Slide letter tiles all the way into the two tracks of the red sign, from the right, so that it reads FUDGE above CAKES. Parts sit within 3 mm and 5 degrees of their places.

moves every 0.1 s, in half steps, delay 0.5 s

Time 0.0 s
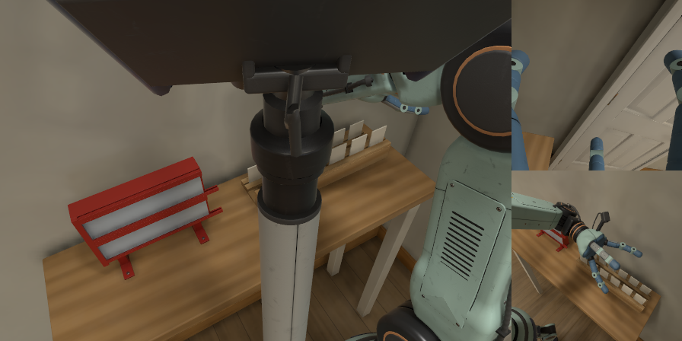C547 R574592393594506535535501406142t500418647i571541647m429541647e554543307

hold
B501498502
B502494508
B504488515
B506481523
B508476530
B510472535
B512469539
B513466542
B513465544
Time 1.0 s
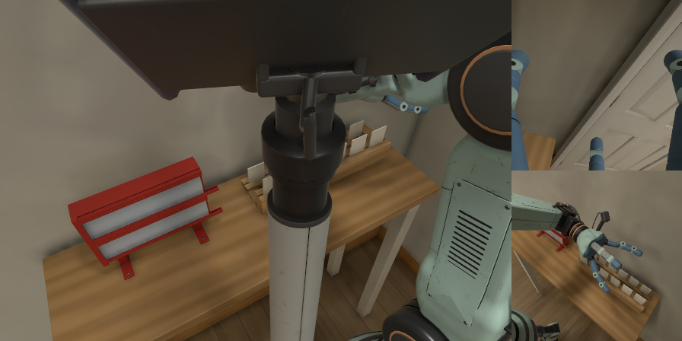C547 R574592394592506539539501408142t500418647i571541647m429541647e559543308

B513465544
B512466542
B511469539
B510473535
B509477530
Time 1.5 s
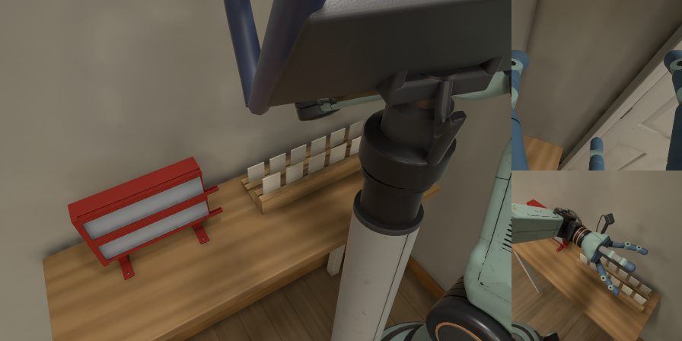C547 R577592401585506552552501415142t500418647i571541647m429541647e574543313

B507481524
B504488515
B502494508
hold
hold
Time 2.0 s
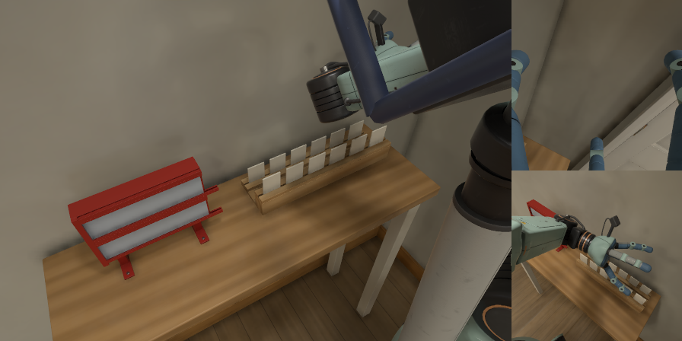C547 R578592407577506563563501423142t500418647i571541647m429541647e587543320

hold
hold
hold
hold
R498502500t500501500i499500500m501500500
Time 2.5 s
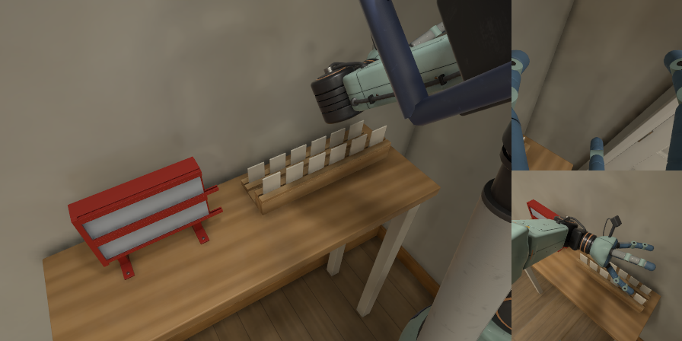C547 R578592408575506566566501425142t500418647i571541647m429541647e590543322

R486508500498500502500t500512500i490494500m510494500
R466514500493500505500
R439528500489500509500t500510499i491495499m509495499
R417540501485500510500t500507499i491495499m509495499
R403546499480500512500t500506500i490495500m510495500
R399546499480500514500t500505500i490494500m510494500
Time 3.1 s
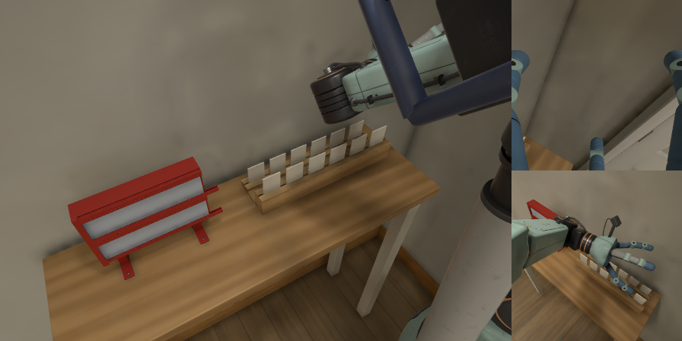C547 R577593408575507566566501425140t500422647i568539647m432539647e589544322

R401546499480498514500t500506500i495497500m505497500
R401546501480496514500t500507500i496497500m504497500
R401546501480494514500i499500500m501500500
R403546499480494514500t500505501i487493500m513493500
R401548499478494515500t500501500i499499500m501499500
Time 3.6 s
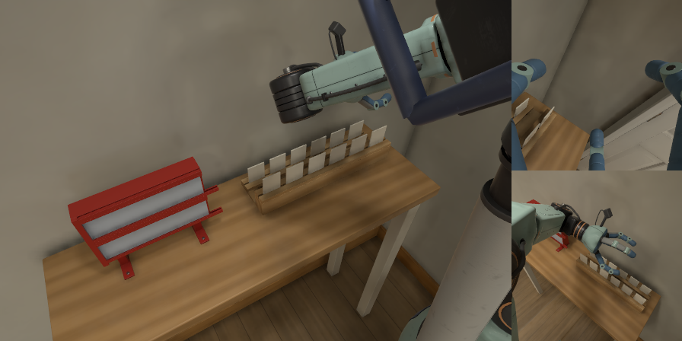C547 R555603408574523563565497424106t500436647i551530647m449530647e575548329

R401548499478494515500t500502500i496497500m504497500
R403546501480492515500i505502500m495502500
R403546501480490514500
R411542500480490514500t500501500i503502500m497502500
R419538499482492514500
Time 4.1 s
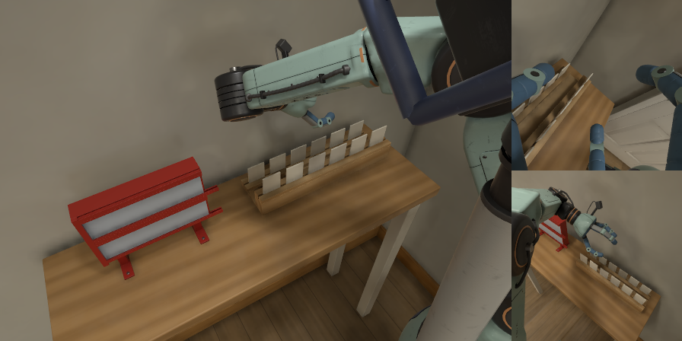C547 R528617408567544559569491428087t500444647i543525647m457525647e558557335

R441528500487494510500
R464518501493494505500
R484506500497496504500
hold
hold
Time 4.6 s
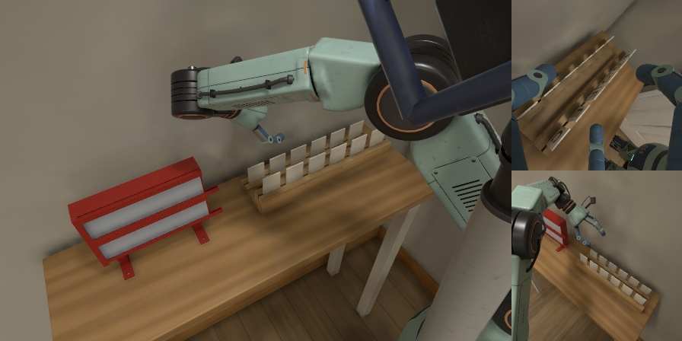C547 R503629408557563553575487435093t500445647i547527647m453527647e544568339

hold
R505516509500498502500t500506500i495497500m505497500
R512536516501496504500t500503500i496498500m504498500
R520564529501494508500t500514499i482490498m518490498
R525584538501490510500t500505500i496498500m504498500
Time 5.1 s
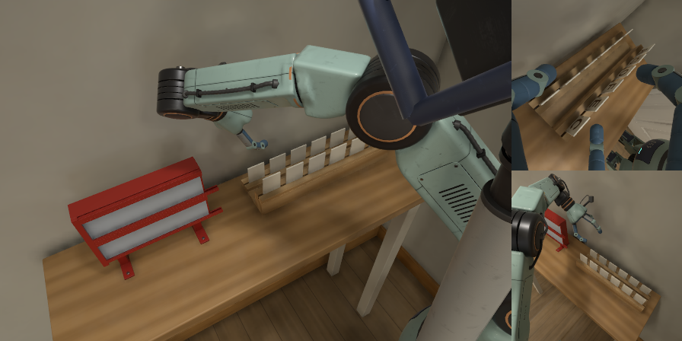C547 R498631408554566553577487438093t500445647i547527647m453527647e542571339

R527588540500490512500t500505500i497498500m503498500
R525582538498490514500t500501500
R519560527496494512500
R512538518497496508500
R503516508
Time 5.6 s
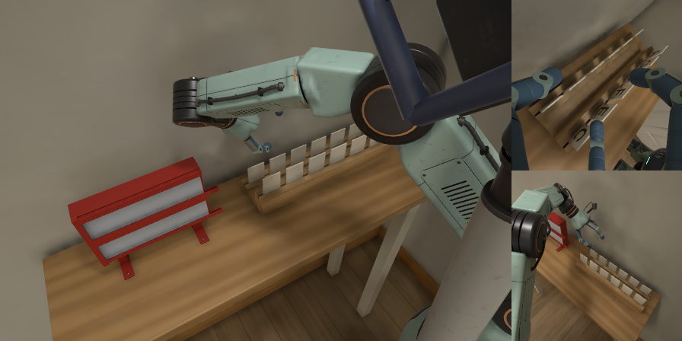C547 R502644414548568556581491442068t500456646i535521646m465521646e544570342

hold
R500500498
hold
R502496500t500506500i495497500m505497500
R506482497498504502500t500512500i490494500m510494500
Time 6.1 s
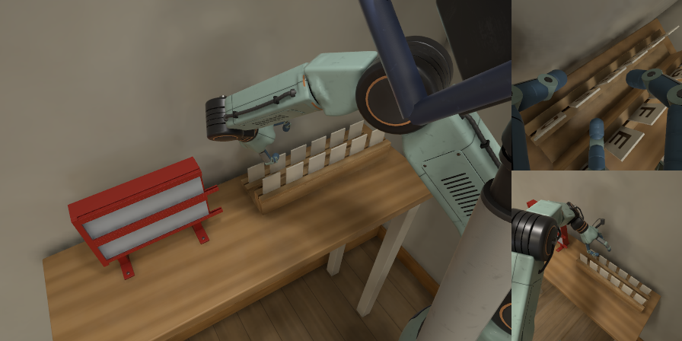C547 R506658420539573557584497446070t500457646i537521647m463521647e546570346

R513466490495510505500t500512500i490494500m510494500
R525448477492520511500t500512500i489494500m511494500
R538440469490528513500t500512500i490494500m510494500
R545446464488532515500t500503500i497499500m503499500
R545464464488530513500t500509497i488493495m512493495
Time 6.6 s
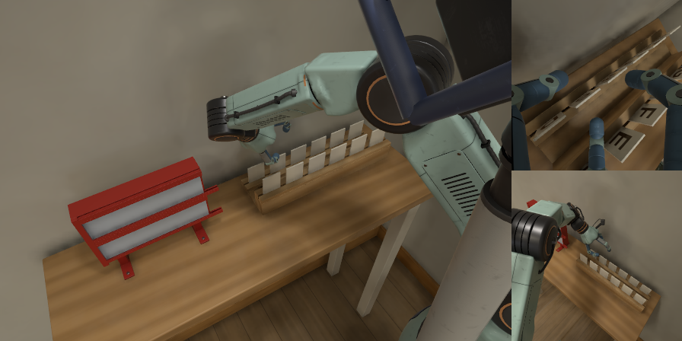C547 R507657420539573556584497445060t500463647i533519647m467519647e547569345

R543484463491528511500t500504500i496498500m504498500
R541502467491526511500
R538516475491522511500t500503499i496498499m504498499
R531526482493520509500t500516493i480489489m520489489
R524534487493518507500t500504499i494497498m506497498
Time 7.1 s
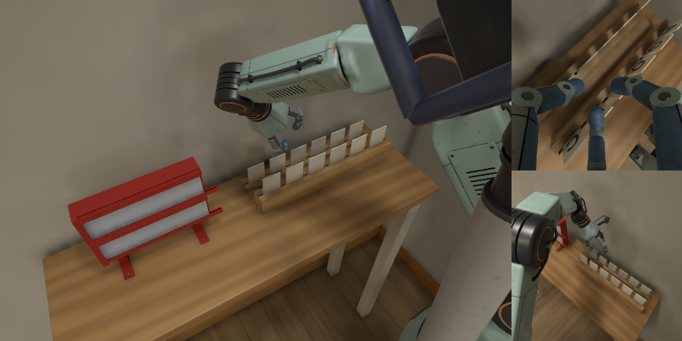C547 R516644411541582540569501427031t500477646i520512646m480512646e558560342

R517536494493514505500t500507497i491494495m509494495
R510532499496510503500t500490505i511506506m489506506
R506526503497508504500t500491504
R501520504
R500512502498502502500
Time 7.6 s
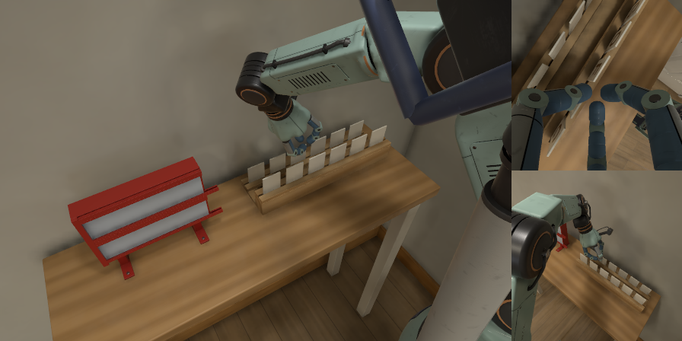C547 R525649404540588526552501415001t500490642i507504641m493504641e563557341

hold
hold
hold
R504518503502500500500
R509538505
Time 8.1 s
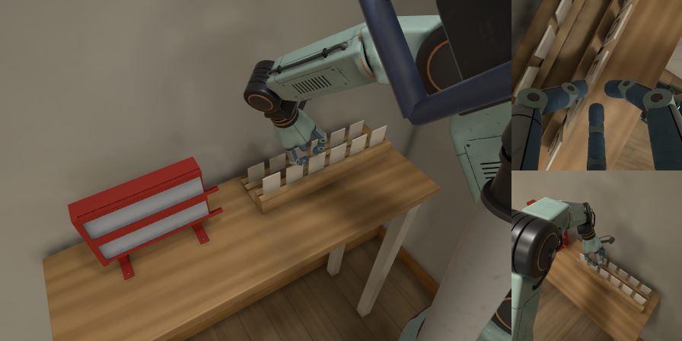C547 R527656405539590520547500412024t500480647i517509647m483509647e563559344

R513550506
R515552508t500506500i495498500m505498500
R515546508
R513538508t500506500i495497500m505497500
R507526507t500506500i495497500m505497500
R503516504t500506500i495497500m505497500
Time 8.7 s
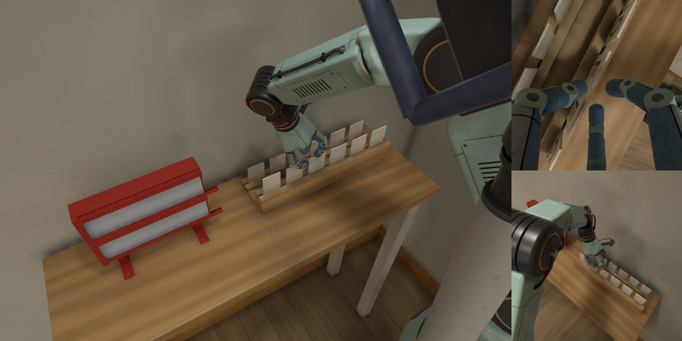C547 R528661405539590521547500412024t500480647i517510647m483510647e561560345

R502506502t500506500i495497500m505497500
Rt500501499i495497499m501499499
R502502500i494496499
Rt500506497i495496497m505496497
Rt500513494i490493493m512492493
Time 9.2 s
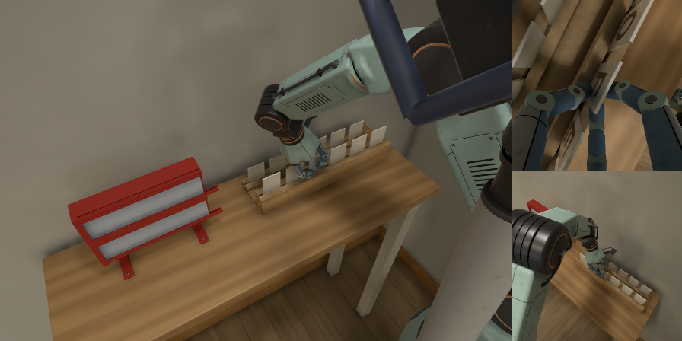C547 R531671407539590521547500412010t500488647i511507647m489507647e560563349

Rt500518491i485490488m518489488
R500498500t500518490i484488487m518488488
R500482500m516488489
R500462500t500517491
R500434498500502500500
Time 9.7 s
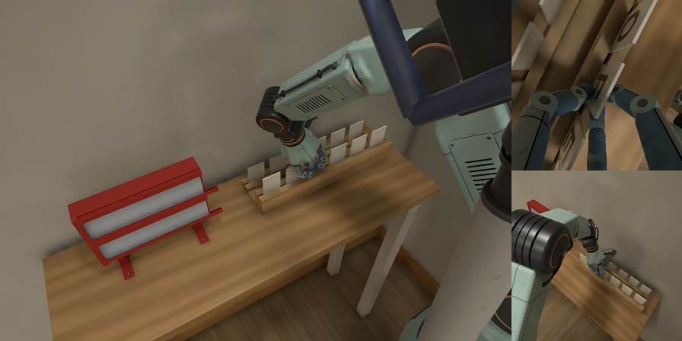C547 R532672407539590521547500412003t500490647i506505647m492505646e560563349

R498414498501506504500
R492414497514524518500
R487428492524546531500
R479446489527558540500i485487488m515487489
R476466487525560542500
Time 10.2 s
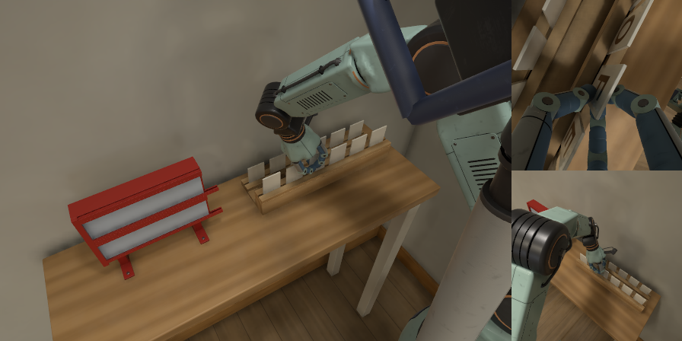C547 R532666407539590521547500412000t500491647i505505646m494505646e562560346

R472478486521560541500
R472484486517560543500
R472488484512562546500
R474490486506562545500i486486488m514487489
R474494486500562544500
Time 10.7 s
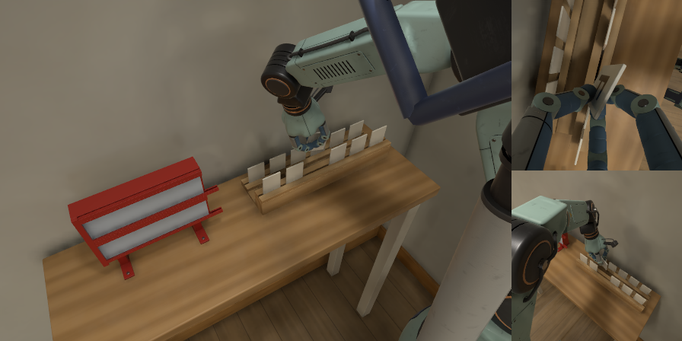C547 R528647406524594526511524404000t500491647i505505646m494505646e573551337

R473498488496564542500
R471498488491566541500
R473498488487564541500
R473500488481564538500
R473500488475564533500
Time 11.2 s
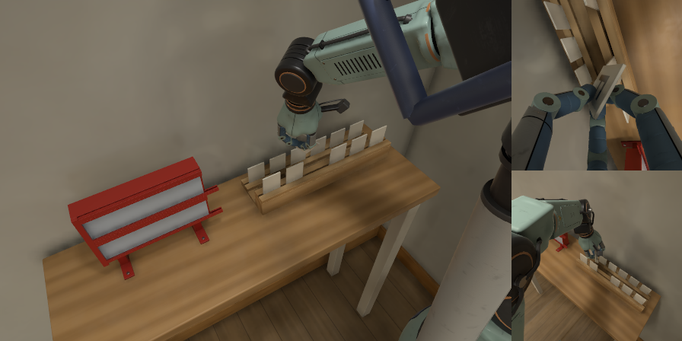C547 R519644402501595530447527419000t500491647i506505646m494505646e579548331

R473502488472564531500
R473502488468562528500
R471502488462562525500t500518490m513486490
R471504490459562521500i487485489
R469506490455562516500
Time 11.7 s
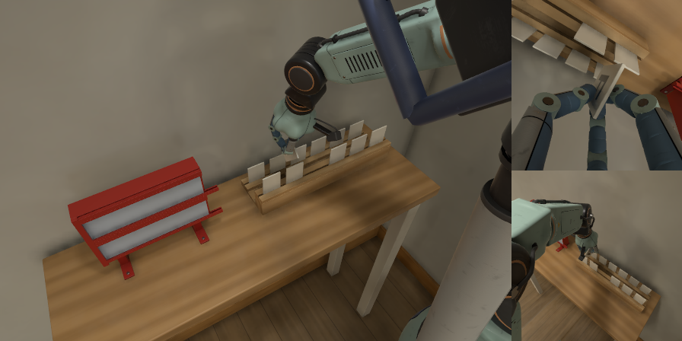C547 R511643398483596524406492466000t500491647i506505646m494505646e581547331

R467506488454560512500
R466506485453558508500
R464506485451556504500
R460508485454552500500
R458510482458548496500
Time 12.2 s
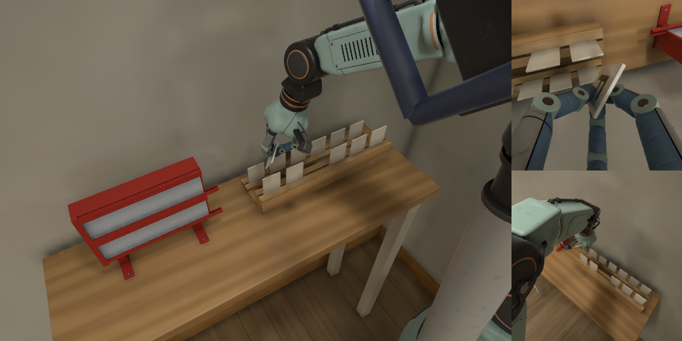C547 R504644395471595507409470530000t500491647i506504646m494504646e578549335

R466508483470534498500
R476504487482520500500
R487502494490508499500
R496502499496502499500
Rt500519489i488485489m512486490
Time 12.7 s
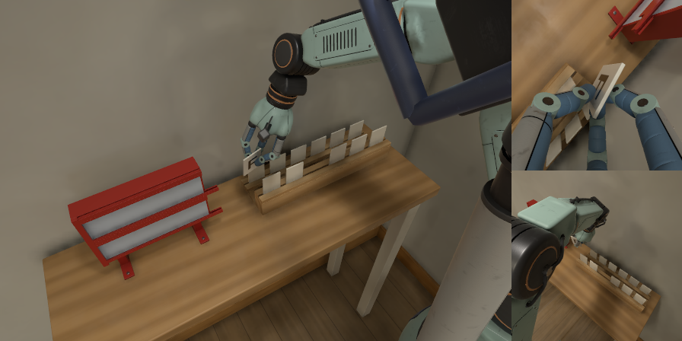C547 R493646390464592483441491580000t500491647i506504646m494504646e570555343

hold
R498498498
R483500492500498498500
R469500488501498496500
R471500488
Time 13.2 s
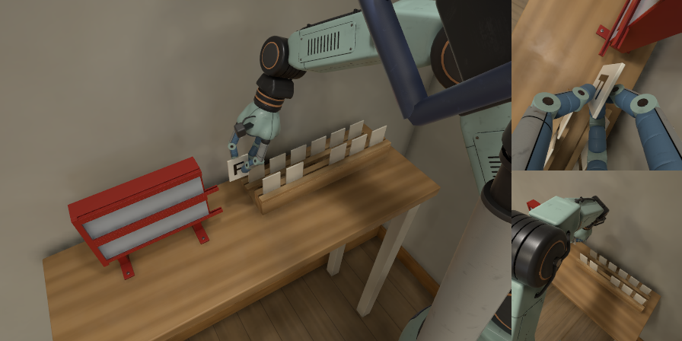C547 R488647388463590477452503588000t500491647i506504646m494504646e568557345

R479500489
R483500490m511486490
R481502489
R477504489
R476504487
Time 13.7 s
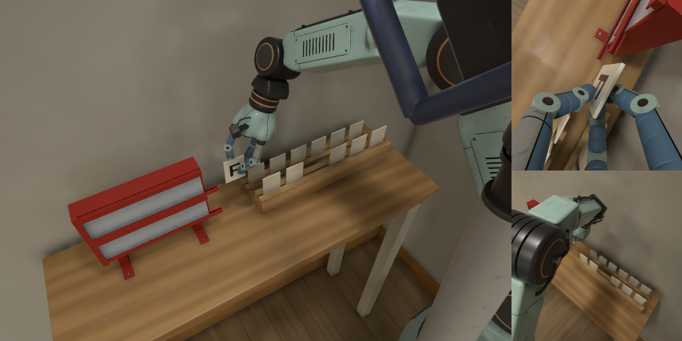C547 R484647386465591477451504587000t500491647i506504646m494504646e565558345

R474504486500500498500
R474502486i489485490m510486491
R476502487
R479500487
R489500492
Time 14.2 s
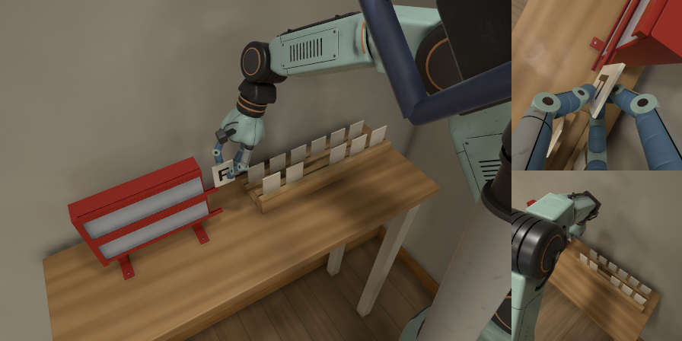C547 R479648383465591477452504587000t500491647i506504646m494504646e562559345

hold
hold
hold
R500498500t500510495i494493495m505493496
Rt500499500i499500500m501500500
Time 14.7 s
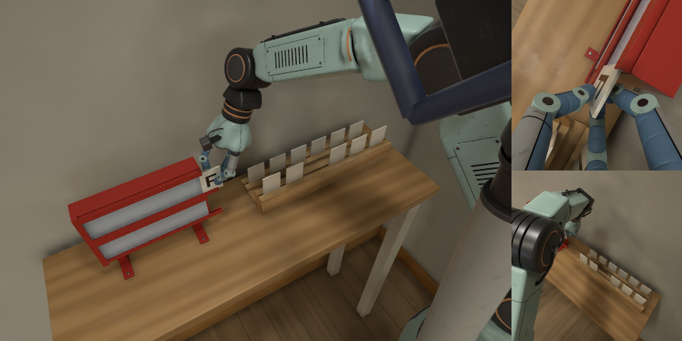C547 R473648380465591477452504587000t500491647i506504646m494504646e559561344

Rt500498500i502501500m498501500
Rt500496500i504502500m497502500
Rt500493499i508503499m493503499
Ri509503500m492503500
R502498502t500497499i506502500m494502500
R503498504t500497500i507503501m495502501
R507498507i507503501
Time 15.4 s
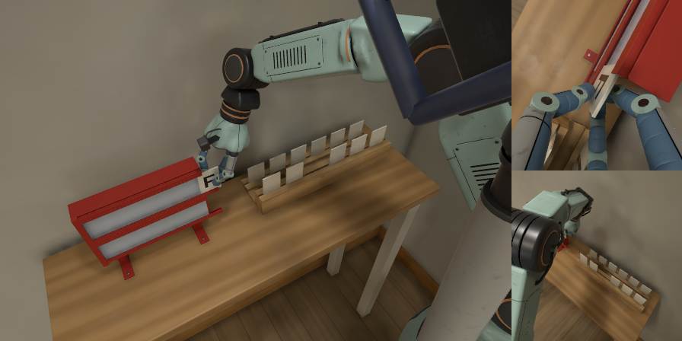C547 R472648380465591477452504587005t500488648i507506647m493506646e559561344

R517498510502498500500t500498500i506503501
R534496519504496501500i503501501
R551494529510490501500i499500500
R563490539524472503500i498499500
R571486546538454503500
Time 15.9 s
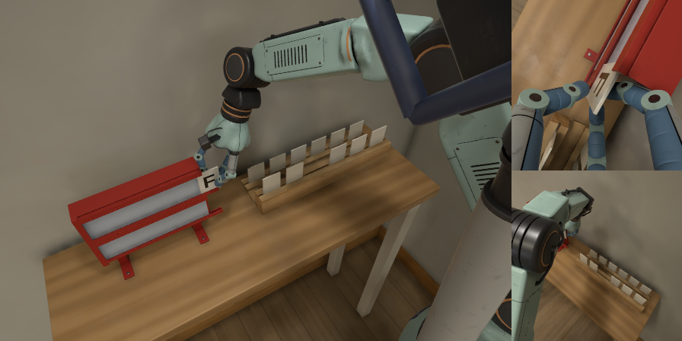C547 R473648381465591477452504587021t500481647i515509646m484509646e559561345

R567484543546446500500
R557484540551440499500
R548484535547440494500
R544486534546440490500
R542488534544438486500
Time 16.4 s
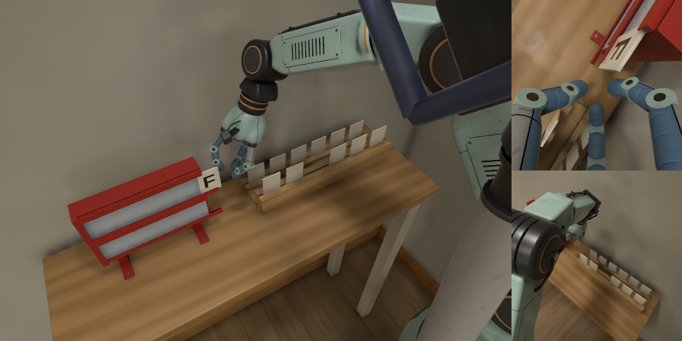C547 R485646388466593483439492579024t500480647i518511647m483510647e568556343

R538490531541438481500
R536490531537438477500
R536492531534436472500
R536494533528434469500
R534496533525436467500
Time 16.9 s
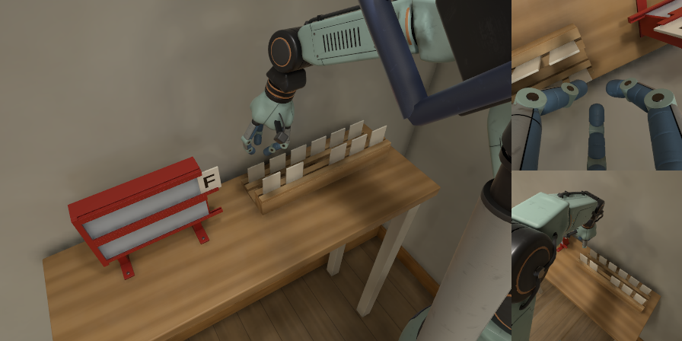C547 R500642399473596508407472525024t500480647i517510647m483510647e576550337

R534500535521436464500
R532502532515438462500
R534506535509438459500
R534512535506436456500
R532518534500438456500
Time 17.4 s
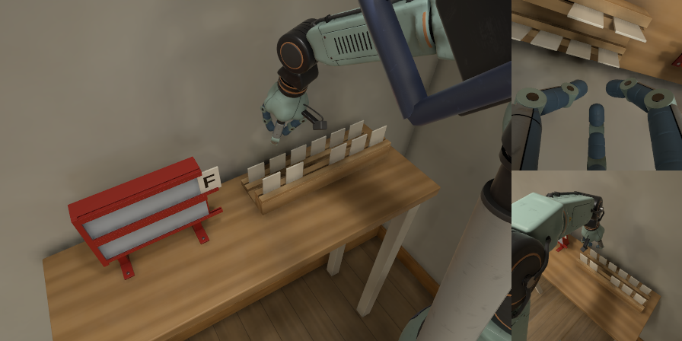C547 R511639408486596525408496461024t500480647i517510647m483510647e578549335

R530522536496438455500
R528530534490438456500
R528540532484440455500
R524550531480442455500
R522558531477442457500
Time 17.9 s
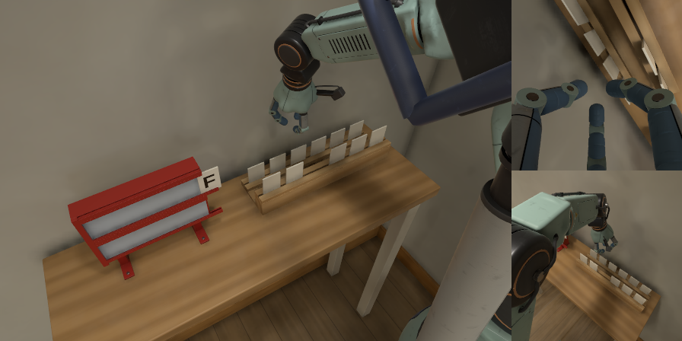C547 R520641418505595531452529417024t500480647i517510647m483510647e573553340

R519568527475446460500
R513570522476456469500
R508558515483470478500
R505538509491484489500
R504518503
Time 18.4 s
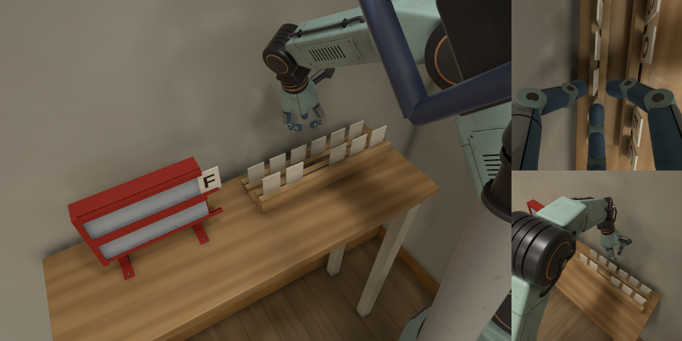C547 R528651427528593526516522404024t500480647i517510647m483510647e564562352

R500504500500498500500
hold
hold
R506518503
R512538504
